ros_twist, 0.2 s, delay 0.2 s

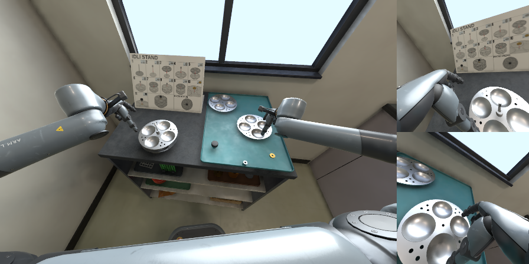R 552 -387 50, 3 7 -100, 84 -55 -1, 66, tips 17 -10 122, 29 101 124, 6 44 75, -13 40 67. L 542 228 158, 9 -30 -95, -94 -35 2, 71, tips 17 13 122, 29 -105 124, 6 -43 75, -13 -40 67. Base. Head -5 50. Camera 127 -5 544, 64 -6 -77, -9 -100 0

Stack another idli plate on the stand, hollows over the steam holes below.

right_twist: {linear: {x: 0.033, y: -0.070, z: -0.002}, angular: {x: 0.32, y: -0.09, z: 0.56}}
right_gripper: {position: 0.070}
right_thumb: {thumb_x: 0.000, thumb_y: 0.000, thumb_z: 0.000}
right_index: {index_x: 0.000, index_y: 0.000, index_z: 0.000}
right_middle: {middle_x: 0.000, middle_y: 0.000, middle_z: 0.000}
right_ring: {ring_x: 0.000, ring_y: 0.000, ring_z: 0.000}
left_twist: {linear: {x: 0.052, y: -0.222, z: 0.010}, angular: {x: 0.01, y: 0.01, z: -0.12}}
left_gripper: {position: 0.070}
left_thumb: {thumb_x: 0.000, thumb_y: 0.000, thumb_z: 0.000}
left_index: {index_x: 0.000, index_y: 0.000, index_z: 0.000}
left_middle: {middle_x: 0.000, middle_y: 0.000, middle_z: 0.000}
left_ring: {ring_x: 0.000, ring_y: 0.000, ring_z: 0.000}
cmd_vel: {linear: {x: 0.000, y: 0.000}, angular: {z: 0.00}}
head: {pan: 0.00, tilt: 0.00}
